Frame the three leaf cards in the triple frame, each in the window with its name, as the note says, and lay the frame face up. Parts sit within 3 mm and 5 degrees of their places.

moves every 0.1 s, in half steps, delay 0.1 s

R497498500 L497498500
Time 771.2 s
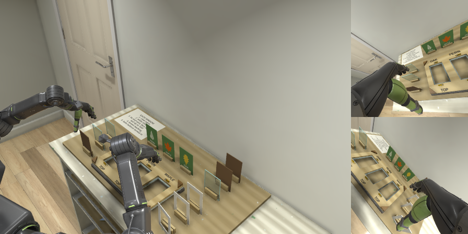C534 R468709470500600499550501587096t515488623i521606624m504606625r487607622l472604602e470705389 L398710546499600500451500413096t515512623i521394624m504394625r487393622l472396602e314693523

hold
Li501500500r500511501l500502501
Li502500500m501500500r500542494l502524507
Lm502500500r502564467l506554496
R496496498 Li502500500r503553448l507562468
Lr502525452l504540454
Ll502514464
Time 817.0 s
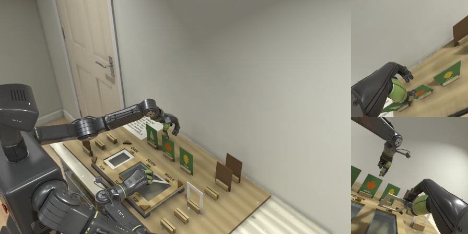C534 R470743492553563557558424530000t515539625i524550626m506553625r490543557l479541552e478732398 L493741558500600501425501434027t516474624i524432625m507433626r490459566l478461559e399712534

R496508501503508508500 L496530498500500497500i500504500m500506500
R496510501502504503500 L496522501t500496500i500504500m500506500
R499514498503502500500 L496512501t500496500i500504500m500506500
R502512496 L497504500t500496500i500504500m500506500
R504504492500502497500 L497500500t500496500i500504500m500506500
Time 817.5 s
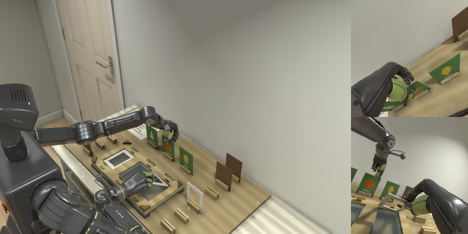C534 R470747492552564557563426524000t515539625i524550626m506553625r490543557l479541552e476735398 L493748557501600501425502434013t515468624i524438625m507443626r490459566l478461559e398715534

R504500492499502496500 Lt500496500i500504500m500506499
R502500496496500495500 Lt500495500i500504500
R497500502494500492500 Lt500495500i500505500
R493502511491502489500e501502524 Lt500497500i500505500
R491506515491502489500 Lt500501500i500505500
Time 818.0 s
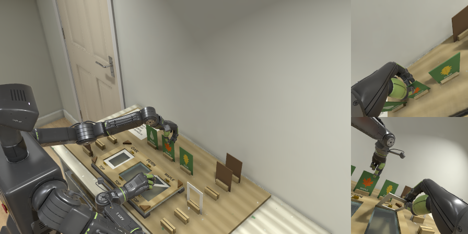C534 R471748491556563554560424526000t515539625i524550626m506553625r490543557l479541552e476735399 L493748557501600501425502434002t515463625i524444625m507448625r490459566l478461559e398715534

R494506515493502491500 Li500505500m499501500
R496504508 Lt500494498i499501499m499502499
Lt501489497i499501499m499503499r500500497l501500497
Lt501490497m500504498
Lt501493498i499502499r500500497
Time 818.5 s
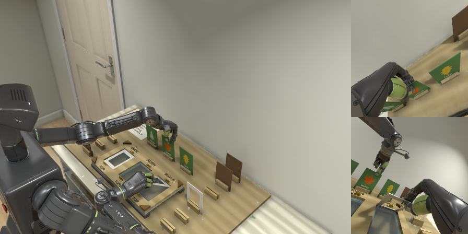C534 R471749494560562551556422529000t515539625i524550626m506553625r490543557l479541552e476736402 L493748558501600501425502434000t515461624i523447625m506448626r490459564l479461558e398715534

R497498500498500501500t501505499i499497499m500498499 Lr500500497l500500498
R499502496490500510500t500502500i500499500m500499500 Ll500500498
R499508493482500519500t500499500i500501500m500501500 Lr500500497l500499498
R497518490479500522500t500497500i500503500m500503500
R491530489477500523500t500495500i500505500m500506500 Lm499505497r500499498l500499498
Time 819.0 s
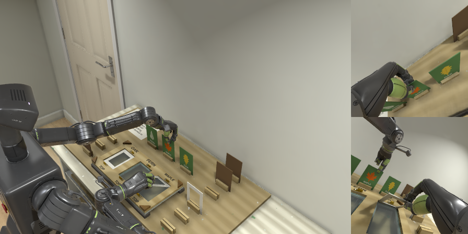C534 R470751492553572545563431535000t515537625i524550626m507554625r490543557l479541552e476735401 L493748557501600501425502434000t515461624i523447625m507448625r490460560l479460554e398715534

R491538492477500523500t500484499i501525500m500516500r500500503l500499503e504496502
R493538495479500525500t501481498i501524497m500516500r500498506e504494505
R499530498480500523500t500486499i500520498e505492506 Lt500494498i500501499r500499499l500499499
R501520502477500523500t500496500i500507499r499500503l501498503
R501508502477500523500t500502500i500501501r500500502l501498503
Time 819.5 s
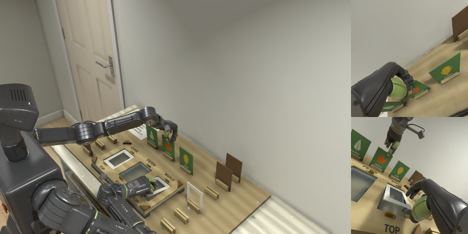C534 R469761490535589528576455547040t515518624i524573624m507572625r490541563l479540555e477733402 L493748557501600501425502434000t515461624i523447624m506448625r490458558l478459553e398715533

R500502500480500523500t500503500r500500502
R495500497482500519500t500502500l500500502
R489498493486500514500r500500502
R487498490490500510500r500499501
R488494491493500508500r500499501l500501501 L496494498
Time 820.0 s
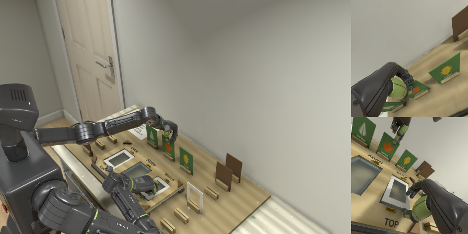C534 R468763489518597512582478553037t515521624i524573625m507572625r490541565l479538558e479732405 L493748558501600501425502434000t515461624i523447624m506448625r490458558l478458552e398715534

R493480495 L496486498
R498464497e512482509 L497474500
R516442495498498501500 L497456500
R538428490497496502500 L496442498
R559426487497496505500 L489438493502500499500
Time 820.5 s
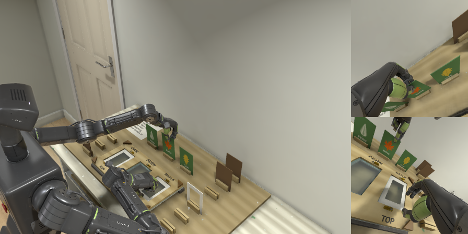C534 R470753487515598510582482554037t515521624i524573625m507572625r490540566l479539559e483725405 L493742557501600501425502434000t515461624i523447624m506449625r490458558l478458552e399712534

R573430483495494507500 L480440485503500498500
R580434482495492507500 L465458469508500494500e476514521
R583442483495492507500 L453476453511500489500
R589460483495492507500 L449492441513500487500
R596478483495492507500 L458500434516502485500
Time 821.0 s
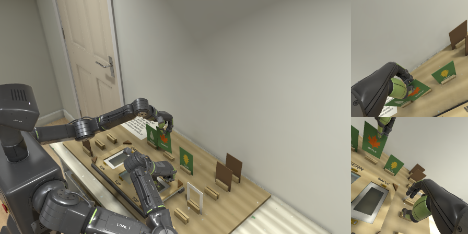C534 R491737482508599506579490560037t515521624i524573625m507572625r490540566l479539559e488712392 L486730550509599508426512434000t515461624i523447624m506449625r490458558l478458552e391718539

R598490482495492507500e502470468 L470506427519502485500
R590494482495492507500 L479506425519502485500
R576496483495494507500 L482506422518502484500
R558496490497494505500 L482506425518500484500
R541496493 L479508425519500485500t499494498i500501500r499499499
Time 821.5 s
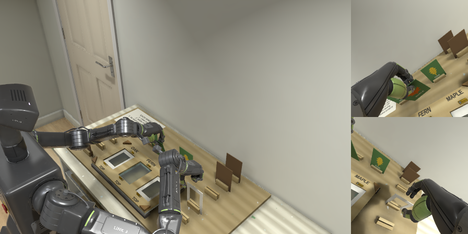C534 R516735477501600501575499566037t515521624i524573625m507572625r490540566l479539559e488706387 L480731530524594525428534439000t515461624i523447624m506449625r490458558l478458552e387729535

R523498494 L479508425519502485500
R509498495499500498500 L479506425519502485500e505516478
L482506425519502485500
L482506425518502484500
R497498502500500500500 L482508425518500484500
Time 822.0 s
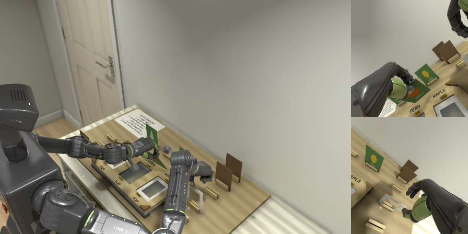C534 R521735476500600500574500567037t515521624i524573625m507572625r490540566l479539559e488706387 L475733510538583541435555448000t515461624i524446625m506449625r490457557l478458552e388735528

L483508430519500485500
L483512437517502486500e512508470
L486518453516502488500e507508479
L490522467513500487500e500510484
R496496501 L492526483510500490500
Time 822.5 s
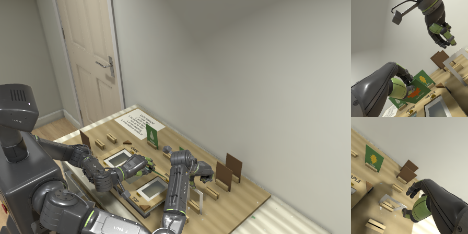C534 R521735476500600500574500567037t515521624i524573625m507572625r490540566l479539559e488706388 L472736493550569553444572459000t515461624i524446625m506449625r490457557l478458552e390738521

L495524494508500494500
L497520500506500495500
L497512500e491514495
L497504500e492512493
hold
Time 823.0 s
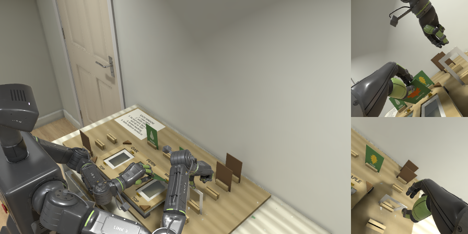C534 R521735477500600500574500567037t515521624i524573625m507572625r490540566l479539559e488706388 L472741492553563556447577464000t515461624i524446625m506449625r490457557l478458552e388741519

L497498500502500499500
hold
hold
hold
R497506500t500505500i500496500m500496500 L496502501503504500500
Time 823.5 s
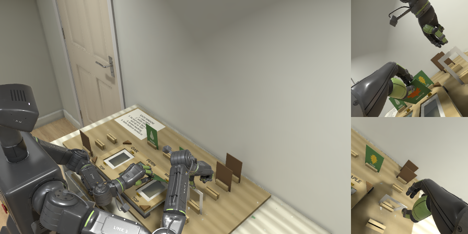C534 R521735476500600500574500567037t515521624i524573625m507572625r490540566l479539559e488706388 L472742492554563557448577464000t515461624i524446625m506449625r490457557l478458552e388741519

R497516500 L494506499507508502500
R498528501i500496500m500496500 L494510499508512504500
R498536501t500504500i500496500m500496500 L493512498511512504500
R498536501t500504500i500496500m500496500 L494510499511512504500
R497530500t500504500i500496500m500496500 L496508498507510502500
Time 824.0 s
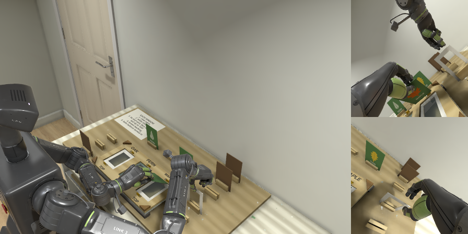C534 R521742477500600500574500567025t515527624i524567625m507567625r490540566l479539559e487709387 L471744492557560557443578475000t515461624i524446625m506449625r490457557l478458552e385741523

R497522500t500504500i500496500m500496500 L496512498
R497512500t500504500i500496500m500496500 L496516498502502499500
R497504500t500504500i500496500m500496500 L501512494
Rt500504500i500496500m500496500 L505504493500502497500
Rt500504500i500496500m500496500 L505498493
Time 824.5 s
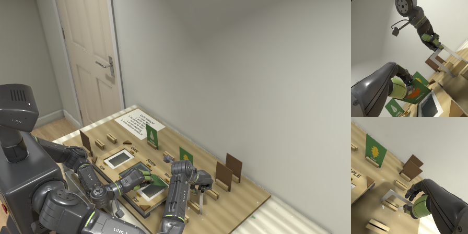C534 R521747477500600500574500567013t515533624i524561625m507561625r490540566l479539559e487710386 L471748491559558556442579479000t515461624i524446625m506449625r490457557l478458552e384742523

Rt500504500i500496500m500496500 L502498496498502497500
Rt500504500i500496500m500496500 L495500504493502491500e495500507
Rt500504500i500495500m500495500 L491504512490502487500
Rt500504500i500495500m500495500 L493504513491502489500
Rt499504500i500495500m500495500 L496504514494500492500
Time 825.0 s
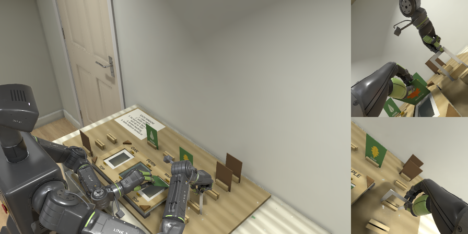C534 R521747476500600500574500567002t516538624i524555625m507555625r490540566l479539559e487710386 L472749491564557552447581476000t515461624i524446625m506449625r490457557l478458552e382742525

Rt500501500i500499500m500499500 L496502508496500495500
Rt500506498i499499499m499499499r500500499l500500499
Rt501508497i499498499m499498498r500500497l500500497
Rt501509497i499496499m499495498l501500497
Rr500500497
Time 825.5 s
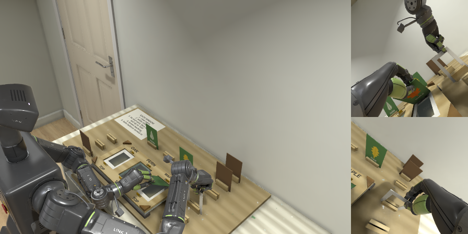C534 R521747477500600500574500567000t515540624i524554625m506554625r490540564l479539558e487710386 L472749493566556550449582474000t515461624i524446625m506449625r490457557l478458552e381743526

Rr500500497l501501498
Rl500500498
Rr500500497l500500498
Rl500500498
hold
Rr500501498l500501499
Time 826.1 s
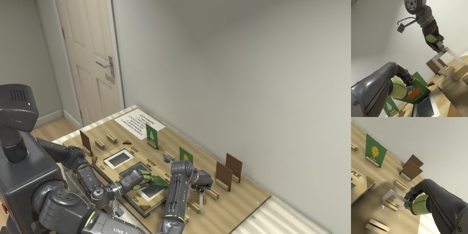C534 R521747477500600500574500567000t515540624i524553626m506553626r490540559l479540553e487710386 L472749493566556550449582474000t515461624i524446625m506449625r490457557l478458552e381743526

L497498500498500501500t498496499m500503499
L499500496490500510500t499499500i500501500m500501500
Rr499501499l500501499 L499506493480500520500t500501500i500499500m500499500
L495518491477500526500t500503500i500496500m500497500
L491528489477500526500t500505500i500494500m500494500e502504493
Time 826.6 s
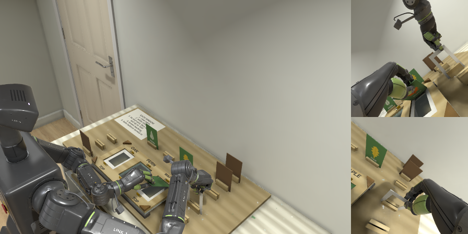C534 R521747476500600500574500567000t515540624i524553626m506553626r490541558l478541552e487710386 L471752491557570543439571465002t514463624i524445625m506448625r490457557l478458552e381744524

L491534492477500526500t501518500i500483500m500482500r500500502l500501502
L493536495477500526500t501516500r501503504l501503503
L496532498475502527500t501512500m500486500r500501504l500501503
L501520502475502527500
L502508503479500525500r500502503l500500502
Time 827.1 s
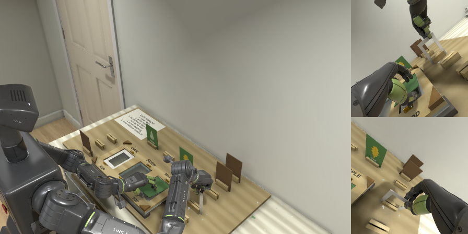C534 R521747477500600500574500567000t515540624i524553626m506553626r490541558l478541552e487710386 L470762489536590524424544452037t515480625i524428625m506429625r490459561l478460555e381745522

L500500500479500522500r500502504
L493498495484500518500l501500502e512492499
L488498491487500516500l501500502
L487496493490500510500r500499501
R497496500 L489494493492500506500t500498500r500499501l500500502
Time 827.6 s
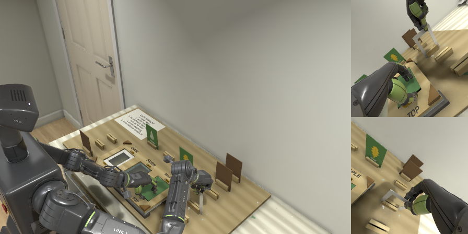C534 R521747477500600500574500567000t515540624i524553626m506553626r490541558l478541552e487710386 L468763487521597510418523447038t515480625i524428625m506428625r490461565l479460558e383744521

R497486500 L492480496l500500501
R497474500 L494466502
R497456500 L498450527501498502500
R496442501 L501446556500498503500
R487438506502500499500 L500456581498496504500
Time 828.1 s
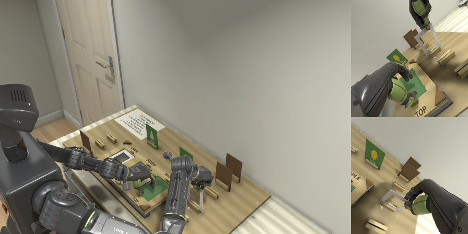C534 R521738476500600500574500567000t515540624i524553626m506553626r490541558l478541552e488708387 L468753493518598508418520446036t515478625i524428625m506428625r490460566l478460559e385741524

R474440513502500496500 L501468598497494505500e485472552
R455458523505500493500 L500472604497496505500
R436480532511500491500 L500474604497496505500
R430494534513502490500e500510513 L501474601497494505500
R428498534511502491500e500514520 L502472600498494504500
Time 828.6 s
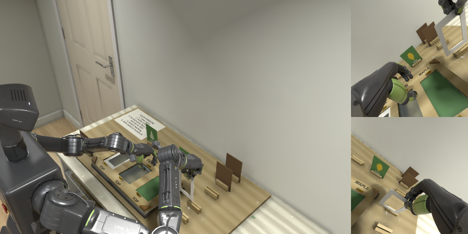C534 R509729483507599507574490566000t515540624i524553626m506553626r490541557l478541552e489707390 L469746521512599505420513442036t515478625i524428625m506428625r490460566l478460559e380733537

R426498535513500490500t500507498i499495498r500501500e500518526 L502474603498494504500
R427502537514500489500 L502474603497494505500
R429502536516502488500 L502474603497496505500
R428504534516502485500 L503474604498496504500
R426506535516502485500 L502474603498494504500
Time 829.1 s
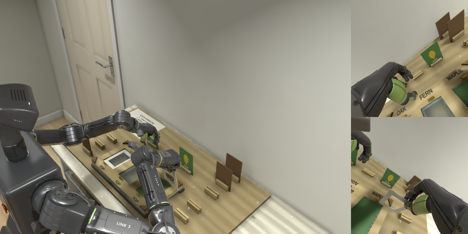C534 R490730494518596521573472563000t515539625i524552625m506552626r490542558l478541552e488714399 L470740549506600503422507438036t515478625i524428625m506428625r490460566l478460559e378725546

R428506534518500484500 L501476601498494504500
R428506534518500484500 L501484598498496504500
R428506534518502484500e481534560 L500488594498496504500
R428506534518502484500 L500492581498496504500
R429506536519502482500 L501496566498496501500
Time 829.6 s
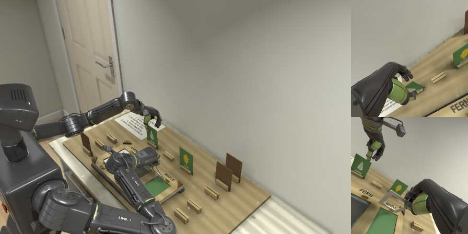C534 R471732504533587536568452555000t515539625i524552625m506552626r490542558l478541552e483724415 L471737575501600500424501434036t515478625i524428625m506428625r490460566l478460559e380715550

R429506536518500484500 L501498543500496500500
R428508534518500484500e464532561 L500496526500498500500
R431508532518502484500e463526560 L499496508
R435508531518502484500
R450514524516502485500e461534531
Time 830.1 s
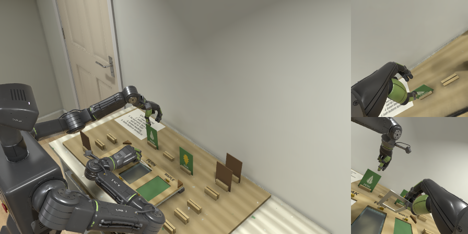C534 R452734514546574549559433545000t515539625i524552625m506552626r490542558l478541552e472733431 L471737582500600499425500433036t515478625i524428625m506428625r490460566l478460559e381712550

R466522514516500488500e461542505
R479526506513500490500e469538489
R490526500511500491500e479528483
R496520498508500494500e486520483
R499514498505500496500e489516486 L499498498
